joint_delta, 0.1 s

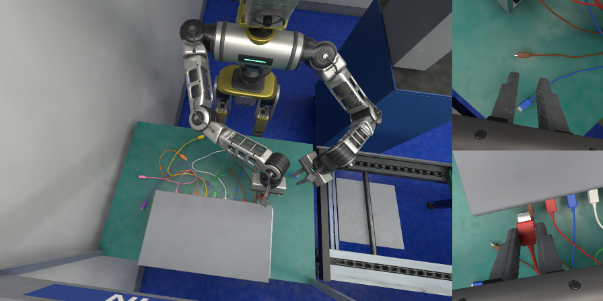R joints 72 -12 -64 58 45 -96 59, 529 101 188, 28 0 -96, 1 -100 0, 19. L joints 43 53 -34 112 75 -93 -13, 444 232 191, 19 -29 -94, -82 -57 1, 22. Torso joints 455. Base. Camera 666 -43 971, -35 -1 -94, -14 99 4

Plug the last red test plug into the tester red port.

R504496502481499511489481 B500500500
